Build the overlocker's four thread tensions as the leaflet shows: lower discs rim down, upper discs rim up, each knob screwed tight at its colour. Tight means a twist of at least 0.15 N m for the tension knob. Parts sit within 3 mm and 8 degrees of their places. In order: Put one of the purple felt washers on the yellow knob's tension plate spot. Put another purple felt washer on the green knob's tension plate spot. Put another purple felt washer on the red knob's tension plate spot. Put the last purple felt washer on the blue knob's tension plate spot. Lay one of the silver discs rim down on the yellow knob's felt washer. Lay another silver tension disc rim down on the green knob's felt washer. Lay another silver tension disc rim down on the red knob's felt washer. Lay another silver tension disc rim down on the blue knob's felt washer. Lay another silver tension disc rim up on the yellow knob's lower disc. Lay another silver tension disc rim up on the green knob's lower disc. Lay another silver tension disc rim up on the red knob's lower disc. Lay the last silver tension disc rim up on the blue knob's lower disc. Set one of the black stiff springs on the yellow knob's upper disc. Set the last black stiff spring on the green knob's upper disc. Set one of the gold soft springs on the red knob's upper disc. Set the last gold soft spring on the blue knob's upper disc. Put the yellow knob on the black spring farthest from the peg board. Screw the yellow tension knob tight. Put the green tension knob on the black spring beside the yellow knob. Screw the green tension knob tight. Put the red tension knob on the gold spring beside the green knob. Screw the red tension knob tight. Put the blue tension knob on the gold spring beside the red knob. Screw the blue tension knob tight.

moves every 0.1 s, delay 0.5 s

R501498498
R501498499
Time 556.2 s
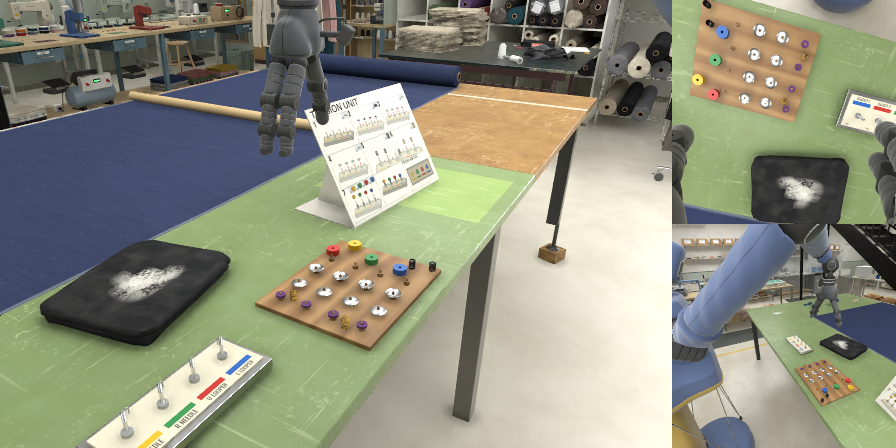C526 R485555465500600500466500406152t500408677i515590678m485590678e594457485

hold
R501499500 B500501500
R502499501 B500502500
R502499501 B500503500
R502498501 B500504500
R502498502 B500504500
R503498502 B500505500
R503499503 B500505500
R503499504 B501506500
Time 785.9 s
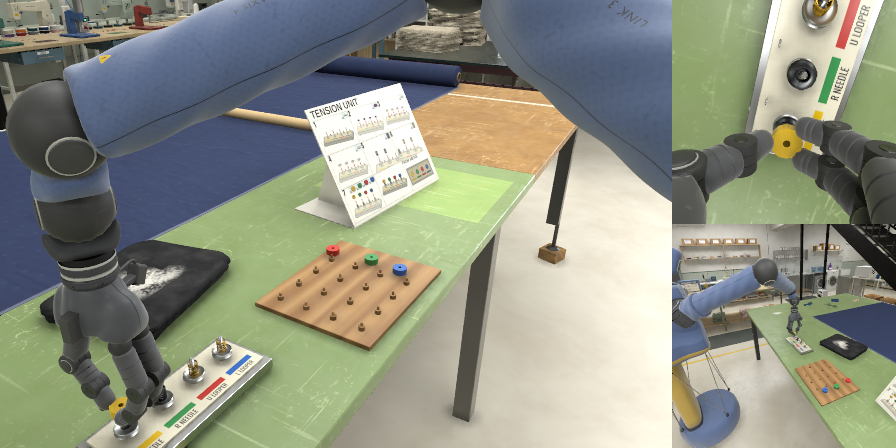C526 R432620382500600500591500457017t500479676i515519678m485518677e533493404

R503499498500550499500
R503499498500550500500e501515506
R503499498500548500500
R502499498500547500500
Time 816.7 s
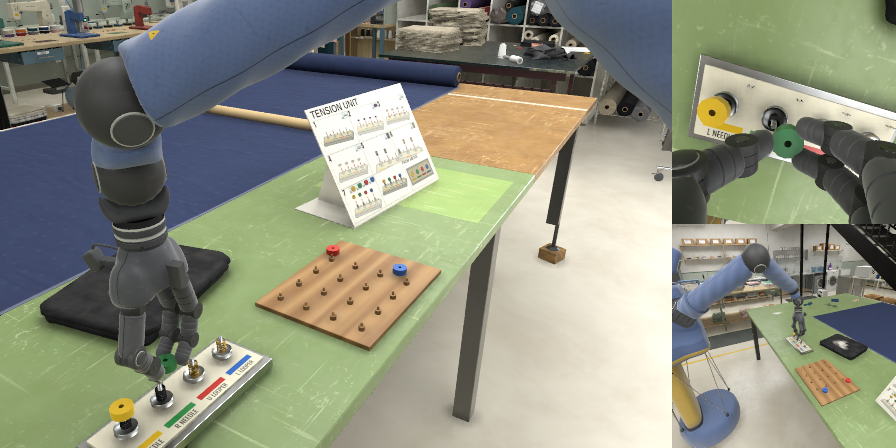C526 R441616397500600501527499596016t500480676i515519678m485518678e541479400

hold
hold
R500498498
R500499497
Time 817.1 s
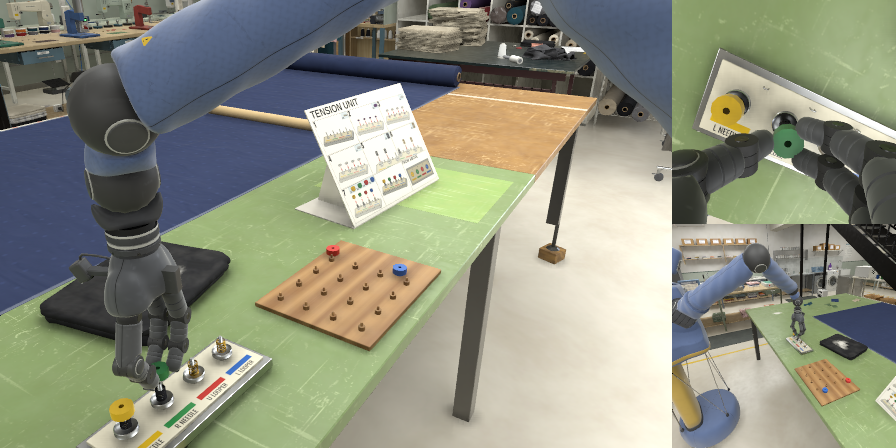C526 R440617395499600500516500599016t500480676i515519678m485518678e539479399

R500501498
R500503499
R501503499
R501501498
R501500498
R501500498
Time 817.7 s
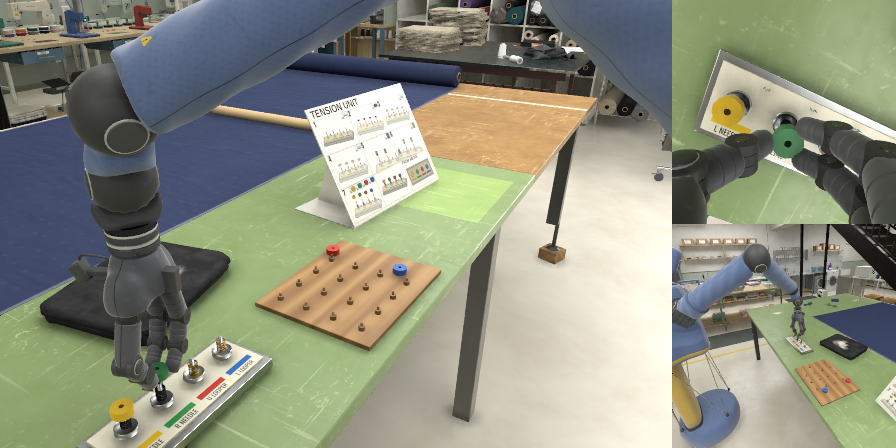C526 R440617395499600500516500599016t500480676i515519678m485518678e539479399

R501500499
R500500499
R500500499
R500500499
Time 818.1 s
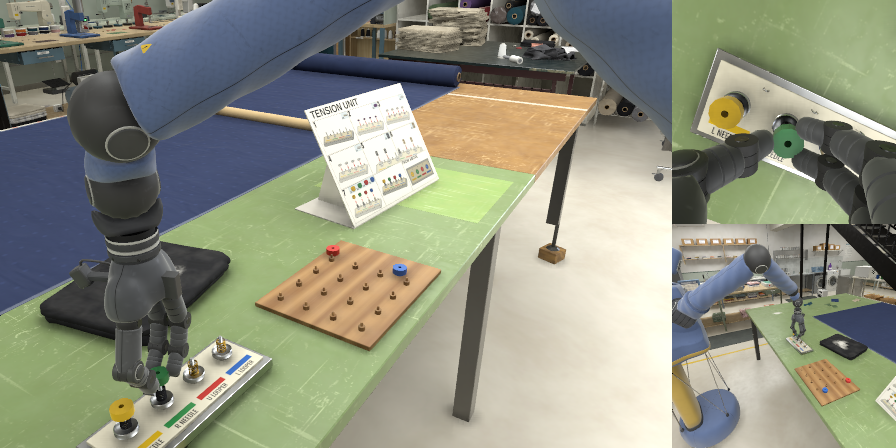C526 R440619395499600500516500599016t500480676i515519678m485518678e539480399

R500500499
hold
R500501499
R500502499
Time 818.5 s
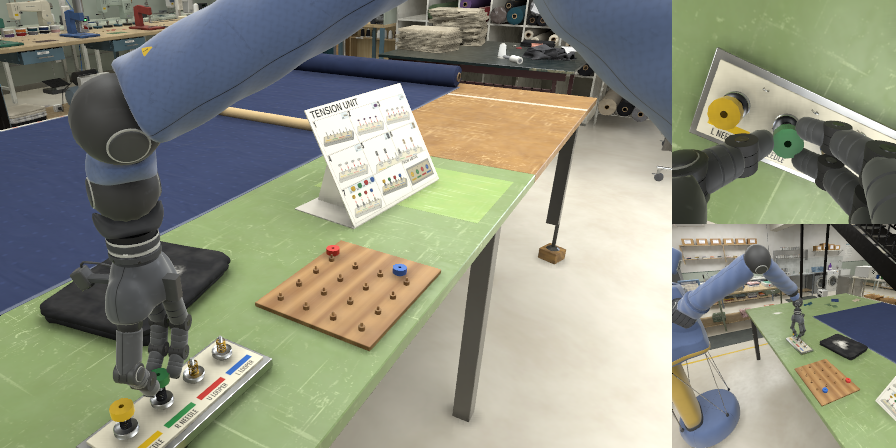C526 R440620395499600500516500599016t500480676i515519678m485518678e538480400

hold
R500498499
hold
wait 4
R500499499500520500500e500516510
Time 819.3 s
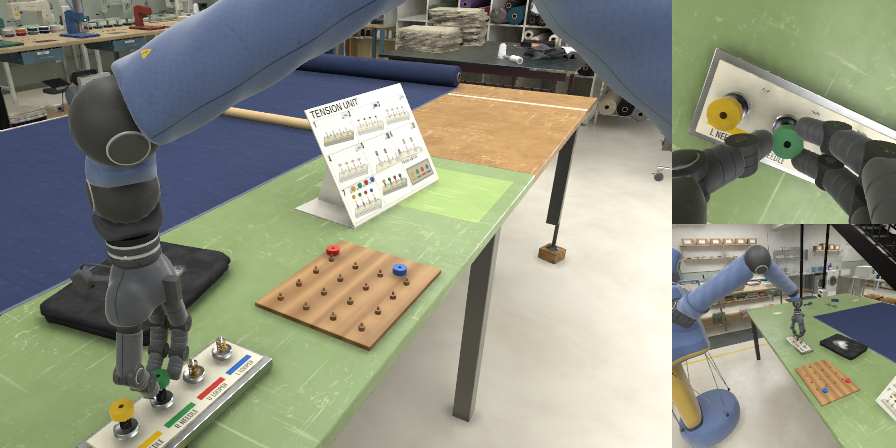C526 R440620394500600500516500599016t500480676i515519677m485518677e538480399

R499499499500541500500
R499499499500550500500e501521512
R499499499500551500500
R499499499500551500500e500519509
R500499500500549500500
R500500500501550500500e500518509
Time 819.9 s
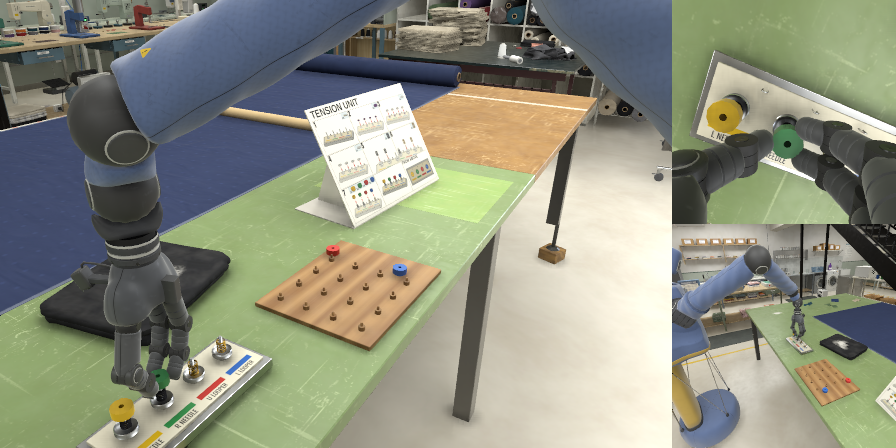C526 R440620394500600500527500596016t500480676i515519678m485518678e539482401

R500500500501550500500
R501500500500550500500
R501500500500550500500e501517508
R501500500500550500500
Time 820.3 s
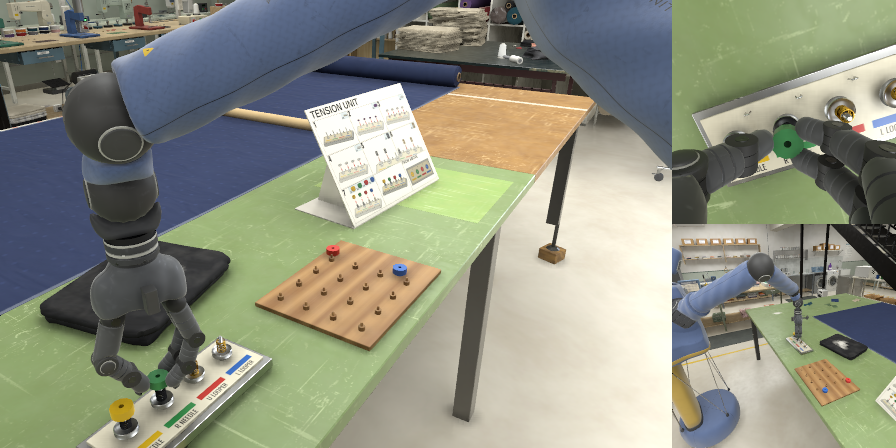C526 R439620395500600500585500553016t500480676i515519678m485518678e540489405

R502500500500550500500
R502500500500550500500e501515506
R502500500500549500500
R503500500501549500500e501515506
